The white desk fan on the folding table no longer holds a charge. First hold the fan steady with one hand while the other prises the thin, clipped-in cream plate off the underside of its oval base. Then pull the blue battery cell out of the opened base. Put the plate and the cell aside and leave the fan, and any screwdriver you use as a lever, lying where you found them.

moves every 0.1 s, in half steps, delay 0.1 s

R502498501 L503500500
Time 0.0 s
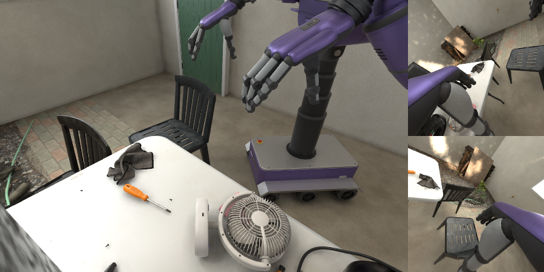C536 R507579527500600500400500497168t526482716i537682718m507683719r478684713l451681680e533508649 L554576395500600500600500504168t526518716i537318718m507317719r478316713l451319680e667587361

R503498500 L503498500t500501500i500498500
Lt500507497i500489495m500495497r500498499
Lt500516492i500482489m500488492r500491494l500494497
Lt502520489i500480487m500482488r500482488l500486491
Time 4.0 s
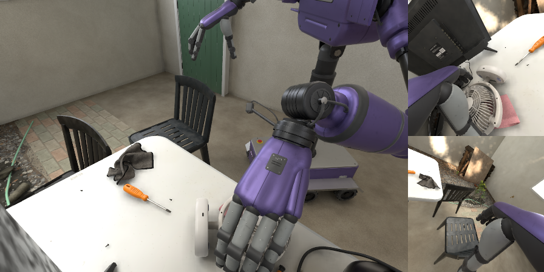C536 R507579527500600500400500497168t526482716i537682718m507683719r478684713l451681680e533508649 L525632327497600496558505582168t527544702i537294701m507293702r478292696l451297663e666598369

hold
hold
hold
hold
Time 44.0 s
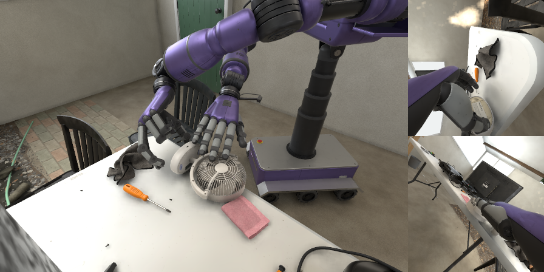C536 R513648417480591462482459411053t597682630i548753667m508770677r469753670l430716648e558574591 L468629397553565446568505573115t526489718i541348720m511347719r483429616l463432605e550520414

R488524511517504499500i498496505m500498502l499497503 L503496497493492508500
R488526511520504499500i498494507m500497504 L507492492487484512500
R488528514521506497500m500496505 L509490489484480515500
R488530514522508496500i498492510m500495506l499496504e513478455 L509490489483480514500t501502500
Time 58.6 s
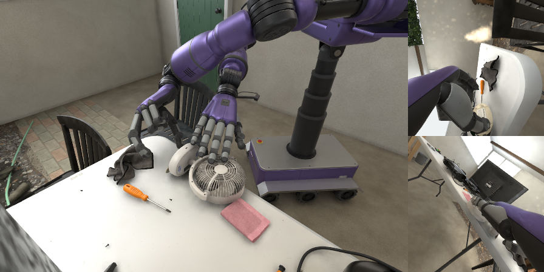C536 R510646417479591465487462408052t597682630i547752668m508768679r469753670l430715649e557570589 L457627404534564431576524560115t526489718i541347720m511347719r483429616l463432605e547520420

Ri498482518 L503492527502492501500e482522551
L503492521500492500500e486526546
L504496511
hold
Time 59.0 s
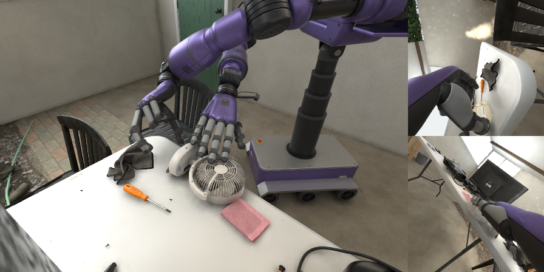C536 R510646417479591465487462408051t597682630i547752668m508768679r469753670l430715649e557570589 L457625409537565433572525564115t526489718i541347720m511347719r483429616l463432605e546520424

Ri498482519m501499502
hold
L503500497501498498500t500497500i500503500m500503500
L503502487506494490500t500490500i500504500m500505500r500500498l501500498
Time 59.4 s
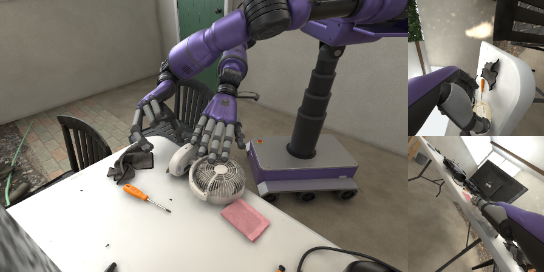C536 R510646417479591465487462408052t597682630i547752669m508768679r469753670l430715649e557570589 L458625409538564433572525565115t526489718i541348720m511347719r483429616l463432605e546520425

Ri498482518 L505508473510488482500t500498500i500502500m500503500r500501500l501500500
L506512466511486478500t500489500i500506500m500506500r500500499l500500499
L508512467511486478500t500503500i500500499m500499500r500500501l500500501
L509510468510488479500i500499500
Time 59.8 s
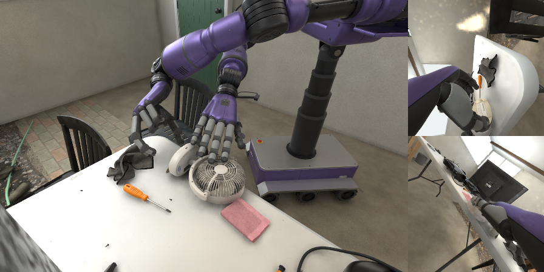C536 R510646417479591465487462408052t597682630i547752669m508768679r469753670l430715649e557570589 L459627404553562442568509573100t526479718i541354719m511354719r483430615l463432604e545525428

L511510470509488481500i500497500
Rm501499501 L515512471508490485500
L520512475505494491500
Ri499482517 L521510479501500496500
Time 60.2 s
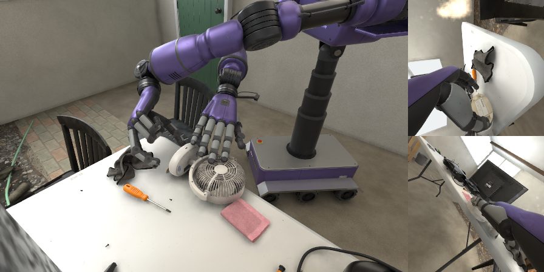C536 R510646417479591465487462408052t597682630i547752669m508768679r469753670l430715649e557570589 L462629400567557453561494579109t526485718i541351719m511350719r483430615l463432604e544532434

L520508486
Ri499481518 L514506493
L507502495
Rm501499500
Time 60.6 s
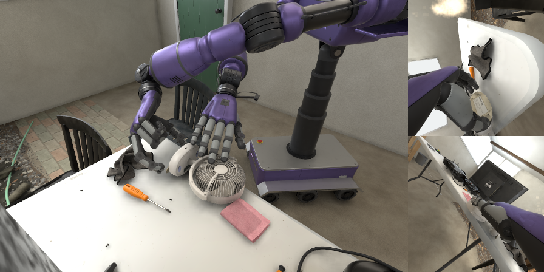C536 R510646417479591465487462408052t597682630i547751669m508768679r469753670l430715649e557570589 L465631396568556453561493579109t526485718i541351719m511350719r483430616l463432604e545532429

hold
hold
Rm500498502
L504498501
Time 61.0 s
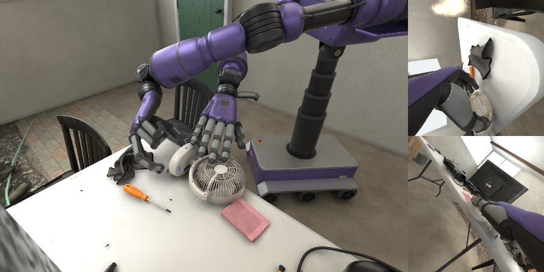C536 R510646417479591465487462408051t597682630i547751669m508768678r469753670l430715649e557570589 L465631396568556453560493579109t526485718i541351719m511350719r483430615l463432604e545532429

Rm500497503 L503498503
hold
Rm500497503
Rm499497504
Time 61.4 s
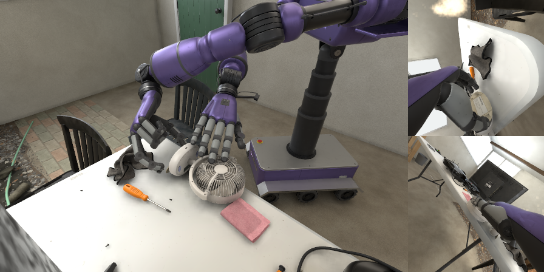C536 R510646417479591465487462408051t597682630i546751669m508767679r469753670l430715649e557570589 L465631397568556453560493579109t526485718i541351719m511350719r483430616l463432604e545532430

hold
L505500497
Rm500499502 L510502495
Rm500500501 L512504492
L512506492
L508504494
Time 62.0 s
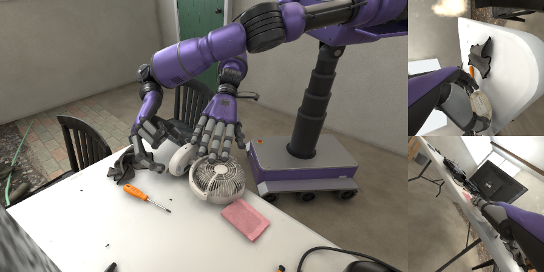C536 R510646417479591465487462408051t597682630i546751669m508768679r469753670l430715649e557570589 L466631396568556453561493579109t526485718i541351719m511350719r483430616l463432604e545531428

Rm499499501 L507504498
Rm499500500 L507502498
hold
hold
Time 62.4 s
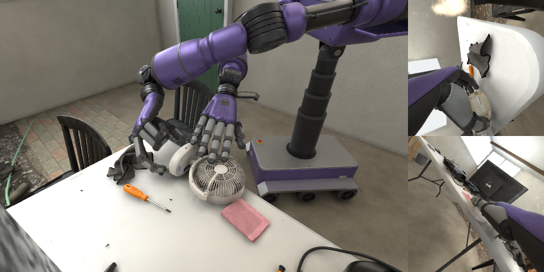C536 R510646417479591465487462408051t597682630i546751669m507768679r469753670l430715649e557570589 L467632395568556453561493579109t526485718i541351719m511350719r483430616l463432604e546531427

Lt500496500i500505500m500504500
Ri500482519 Lt500489500i500511500m500511500
Rm500499500 Lt500496500i500502500m500502500r500500499l501500499
Lt500493500i500501500m500503500r500500495l501499495
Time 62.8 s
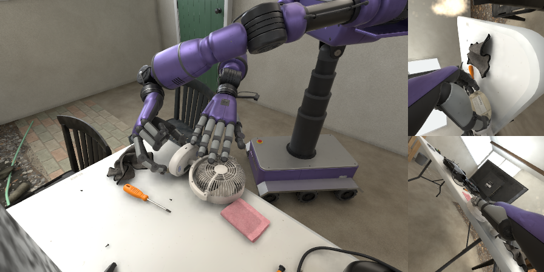C536 R510646417479591465487462408052t597682630i547752669m507769679r469753670l430715649e557570589 L467632395568556453561493579098t527480718i541358719m511353719r483430615l463432604e546531427

Ri500483517 Lt500491499i499500500m500504499
Ri499481518m501500500 Li500502500r500500495l501499496
Rm501499501 Lr500499495l501499496
Rm501500501 Lr500499495l501499496
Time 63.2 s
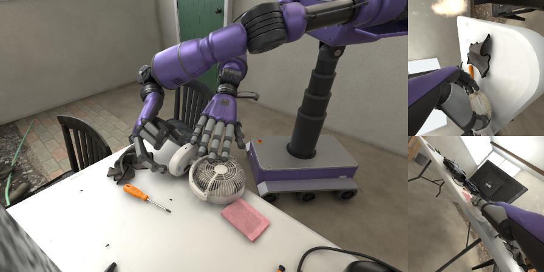C536 R510646417479591465487462408051t597682630i547751669m508768678r469753670l430715649e557570589 L467632395568556453560493579098t526479717i541358719m511352719r483430608l463430598e546532427

Rm500499501 Lr500499495l501499496
Rm500500501 Lr499499495l500499496
Lr499499495l500499496
L503500497r499499496l500499496
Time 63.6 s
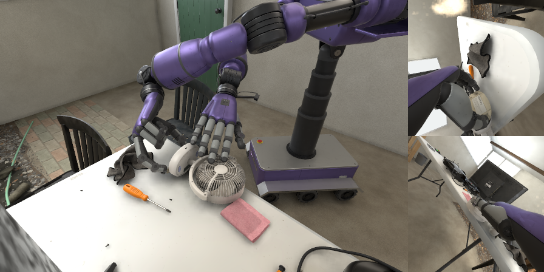C536 R510646417479591465487462408052t597682630i547751669m508769679r469753670l430715649e557570589 L467632395568556453560493579098t527479717i541358719m511352719r483429602l462428592e546532427

Rm500500499 L499496502r500498497l500499497
Rm500501498 L492492506
Rm500500499 L485486514t500493500r499497498l500499499
Rm500500501 L480480514502500504500e481524571
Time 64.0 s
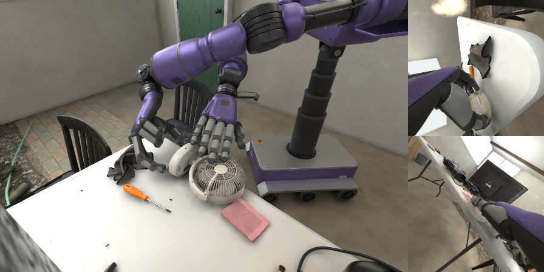C536 R510646417479591465487462408052t597682630i547751669m508769677r469753670l430715649e557570589 L465631397569556453560493580097t527478717i541358719m511352719r483427599l461427589e545532430

L468470504507498514500
L455456490512496526500
Rm500499500 L451450481516494533500
Ri499481518 L454454476518494534500
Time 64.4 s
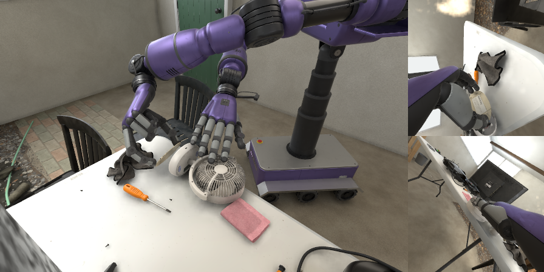C536 R510646417479591465487462408052t597682630i547751669m508769679r469753670l430715649e557570589 L455624396561568459559496581097t527478718i541358719m511352719r482426598l461426589e545525428

Rm500500499 L462464464518492531500
L470474447518492531500
L481486425518492531500e522494448
Rm500500501 L491496407518494531500e530496433
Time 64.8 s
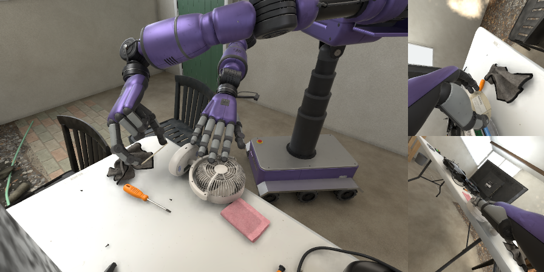C536 R510646417479591465487462408052t597682630i547751669m508769678r469753670l430715649e557570589 L447619387545584471555499583097t527478718i541358719m511352719r482426598l461426589e551518413

Ri500481519 L499502398518494531500
L502504398518492531500
L509506396516492530500
L514508396515494529500e548516433
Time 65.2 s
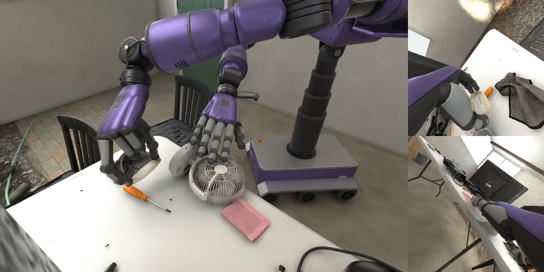C536 R510646417479591465487462408052t597682630i547751669m508769678r469753670l430715649e557570589 L445620367527595483551500586097t527478718i541358719m511352719r482426598l461426589e564516391

L526510398515494529500e556514430
Rm500500499 L534510400515494529500e562516429
Rm500499500 L542512401514494526500
Ri499480519 L543512402514492526500
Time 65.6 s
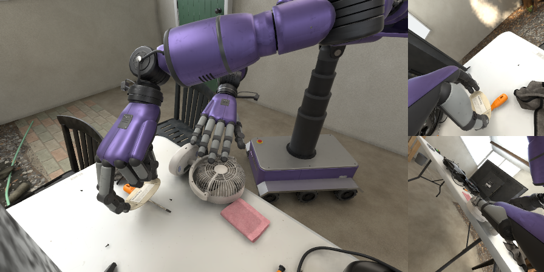C536 R510646417479591465487462408052t597682630i547751669m508768678r469753670l430715649e558570589 L449623347509599494548501588097t527478718i541358719m511352719r482426598l461426589e582516372

L545514403513492525500
L545516406514494523500
L541522414513494522500e546522469
L536528425510494519500
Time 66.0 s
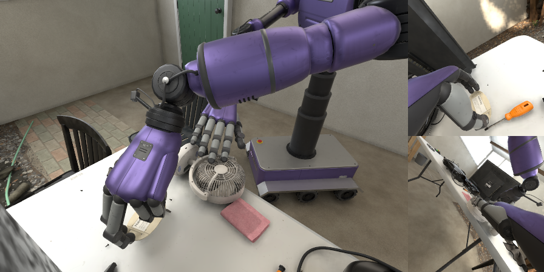C536 R510646417479591465487462408051t597682630i547751670m508768678r469753670l430715649e557570589 L457626328493600503544500590097t527478718i541358719m511352719r482425598l461426589e600519359

L525534447505496512500
L516536466502498507500
L508534485
L505528494499498502500
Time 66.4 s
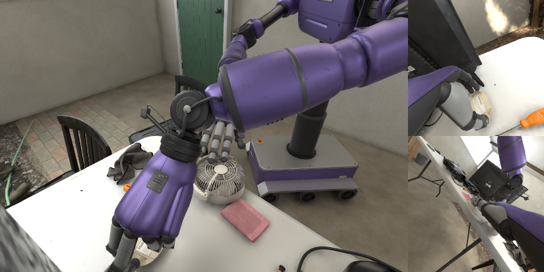C536 R510646417479591465487462408051t597682630i547751670m508768678r469753670l430715649e557570589 L460634320487599507543500590097t527478718i541358719m511352719r482425598l461426589e605522356

Ri500481519 L503520500
L503514500
L503508500
hold
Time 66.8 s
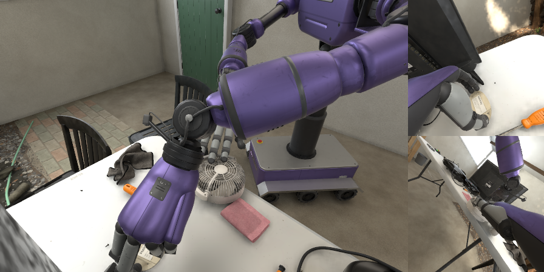C536 R510646417479591465487462408051t597682630i547751669m508768678r469753670l430715649e558570589 L460637320486599506543500590097t527479718i541358719m511352719r482425598l461426589e605524356

L503504500
hold
hold
Ri499481519 Lt500497500i500498500m500504500r500501503l501501502
Lt500503500i500494500m500501500r500502507l502503509
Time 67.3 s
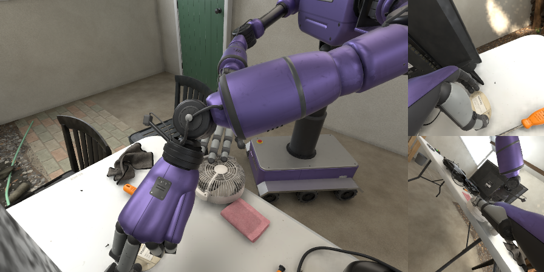C536 R510646417479591465487462408051t597682630i547751669m508768678r469753670l430715649e557570589 L460637320486599506543501590098t527479718i541358719m511352719r482426599l461427590e605524356

Lt500508500i500492500m500498500r500503514l501503509
Lt500508500m500497500l500502505
Lm500496500r500501508l500501503
Ll501500503
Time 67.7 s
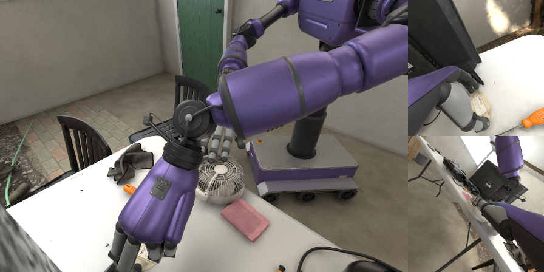C536 R510646417479591465487462408051t597682630i547751669m508768678r469753670l430715649e557570589 L460637320486599506543501590110t526486718i541350719m511351719r482429613l461430599e605524356

Lm500497501r500500503l501500503
Ri499480518 Ll501500503
L503498500
L503492500l501501502
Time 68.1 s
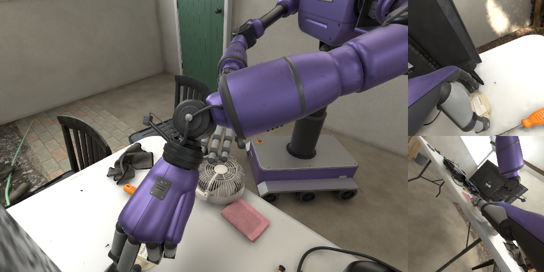C536 R510646417479591465487462408051t597682630i547751669m508768678r469753670l430715649e558570589 L460637320486599506543501590111t526487718i541350719m511349719r482429616l462431603e605524356

L501478498
Ri500480519 L499462502m500501500
L492450512
Ri500480520 L489450519e460484521
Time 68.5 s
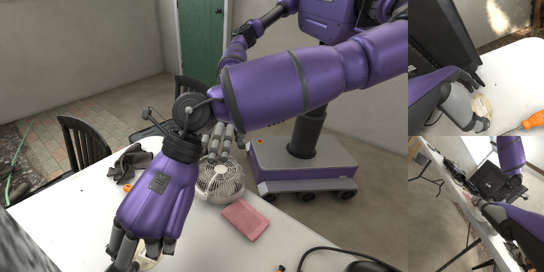C536 R510646417479591465487462408051t597682630i547751669m508768678r469753670l430715649e558570589 L459629321485599506542501591112t526487718i541350719m511348720r482429616l463431604e606522355

L490468515e459490523
hold
hold
Ri499480519
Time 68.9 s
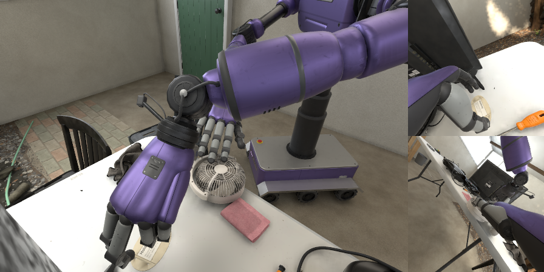C536 R510646417479591465487462408051t597682630i547751669m508768678r469753670l430715649e557570589 L458625323486599506542501591111t527487718i541350719m511349720r482429616l463431604e605519356

L502500501
hold
L502500501
L502500501
hold
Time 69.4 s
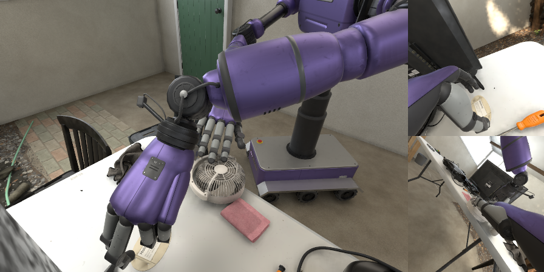C536 R510646417479591465487462408051t597682630i547751670m508768678r469753670l430715649e557570589 L458625323486599506543500590111t527487718i541350719m511349720r482429616l463431604e605519356

hold
Ri500481519 L503500500
hold
L496494520497502495500t500492500i500509500m500509500
L484486555490504484500t500488500i500512500m500512500
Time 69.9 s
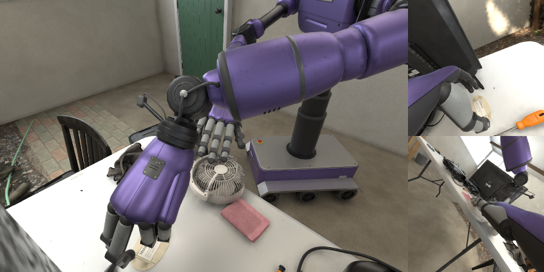C536 R510646417479591465487462408051t597682630i547751669m508768678r469753670l430715649e557570589 L458625324486599506543500590111t527487718i541350719m511349720r482429616l463431604e604519356

L472478587484506476500t500489500i500512500m500512500
L467474599480506472500t500490500i500512500m500513500e377486583
Ri499481518 L469474596481506470500t500491500i500512500m500513500
L472476593481506470500t500491500i500512500m500513500
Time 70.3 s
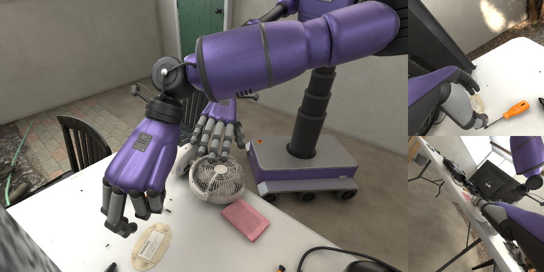C536 R510646417479591465487462409051t597682630i547751670m508768678r469753670l430715649e557570589 L454622338499600497546503589083t527474718i541365719m511364720r482429616l463431604e593516363

L474480597482508469500t500491500i500512500m500513500
L478486598483508471500t500490500i500511500m500506500e381506614
L484492597483508471500t500490500i500505500m500506500e392510618
R496530510523504498500 L494500598483508471500t500501500m500502500e402518619
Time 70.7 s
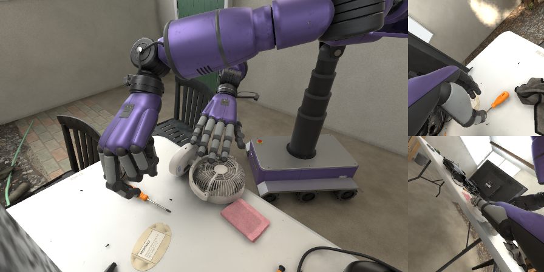C536 R510646417479591465487462408051t597682630i547751670m508768678r469753670l430715649e557570589 L450617359522596483551504586052t527460718i541383719m511381720r482429616l463431604e570513384

R496530510521504497500 L504510599483506474500t500491498i499506499m500508498r500500497l501500499e413522615
R496530510 L512518596484506476500t499496500i500501500m500502500r500500499l500500501
R496530510520504499500 L517524592484506476500l500500501
R498530511521504497500m500500501 L519526591487506475500t500498500i501500500m500500499
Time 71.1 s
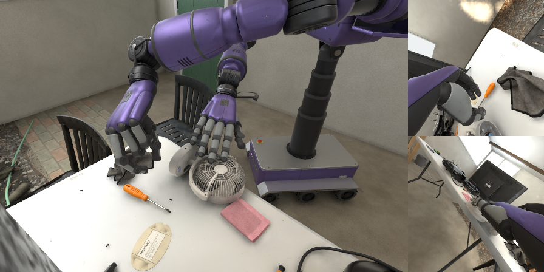C536 R511647417480591464487461409051t597682630i547751669m508768678r469753670l430715649e558570589 L452618378537588470555505583041t526453717i541386719m511386719r482429615l463431604e558514400

R498530511521504497500 L520528592487506475500t500498500i500499500m500499500
R496530510521504497500 L520526592487506475500e443546620
L527532579486506477500i500499500
R496530510 L531536556487506478500
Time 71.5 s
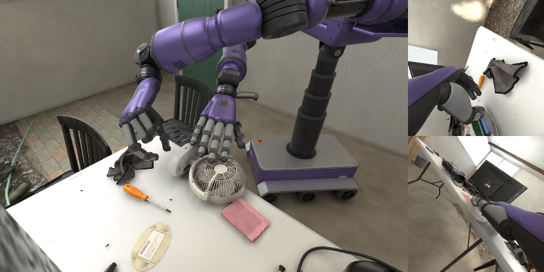C536 R511647417482591463486461409051t597682630i547751670m508769678r469753670l430715648e558570589 L457624397550577460560503580041t526452718i541384719m511385719r482429615l462431604e549519417

L537542527492504482500
Rl501499501 L534536498496502489500
L529526483500500494500
Ri499482518m499500500 L521518482500498497500
